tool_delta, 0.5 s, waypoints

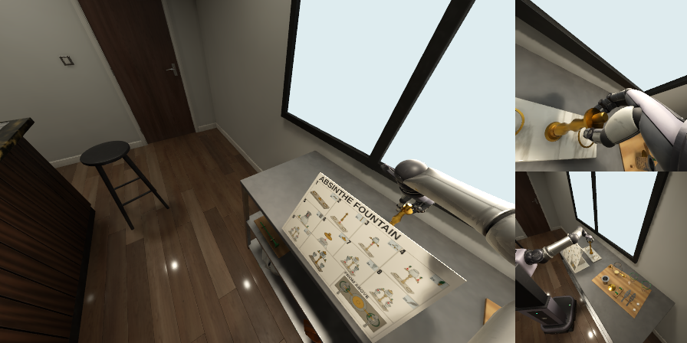R 511 483 361, -1 100 0, 100 1 -2, 32, tips 12 16 105, 20 61 105, 5 60 105, -8 34 51. Base. Head 0 41. Camera 688, 0 66 76, 100 0 0

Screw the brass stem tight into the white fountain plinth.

R501500500499501578504t500497500i500503500m500503500r500500501 B500500500
